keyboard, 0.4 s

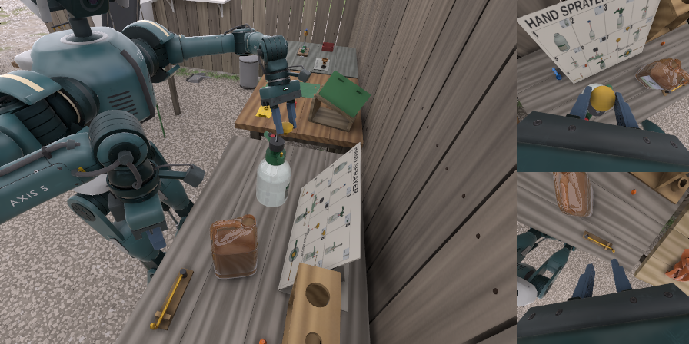R -171 408 271, -1 100 1, 43 1 -90, 31. L 95 413 646, 23 91 -33, -81 -1 -59, 40. Base. Camera 746, 2 68 74, 100 -3 0

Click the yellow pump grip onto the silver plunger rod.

L> x39
